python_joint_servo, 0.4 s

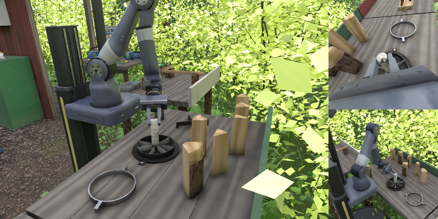R joints -16 44 128 -98 54 -9, 386 -94 126, 39 -72 -57, -88 -48 0, 29. Torso joints 512. Base. Camera 808 -783 497, -44 82 -37, 89 46 -4
arm.servo_j([-0.274, 0.769, 2.239, -1.703, 0.944, -0.163])
arm.gripper.move(0.029)
torso.move(0.512)
base.move(0.000, 0.000, 0.000)

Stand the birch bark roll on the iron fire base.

arm.servo_j([-0.274, 0.770, 2.236, -1.700, 0.943, -0.165])
arm.gripper.move(0.044)
